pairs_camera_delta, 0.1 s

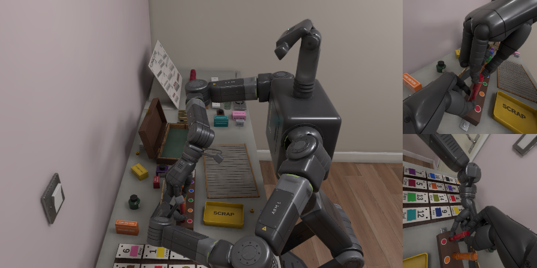R -69 214 1171, -2 84 55, -71 38 -59, 2, tips 11 33 125, 18 57 127, 6 44 76, -9 40 67, -21 39 61. L -69 283 1211, 56 31 77, 63 44 -64, 2, tips 15 -35 125, 15 -60 126, 7 -45 63, -10 -43 56, -22 -42 51. Base. Camera 980, 2 -83 -56

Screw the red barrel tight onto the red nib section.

R: position x=+0 y=+0 z=+0 grip=-2 thumb thumb_x=+6 thumb_y=+9 thumb_z=-3 index index_x=-1 index_y=-8 index_z=-3 middle middle_x=+0 middle_y=+0 middle_z=+0 ring ring_x=+0 ring_y=+0 ring_z=-1 little little_x=+0 little_y=+0 little_z=+0 | L: position x=+0 y=+0 z=+0 grip=-2 thumb thumb_x=+1 thumb_y=-12 thumb_z=-4 index index_x=+2 index_y=+13 index_z=-4 middle middle_x=+0 middle_y=+0 middle_z=+0 ring ring_x=+0 ring_y=+1 ring_z=+0 little little_x=+0 little_y=+0 little_z=+0
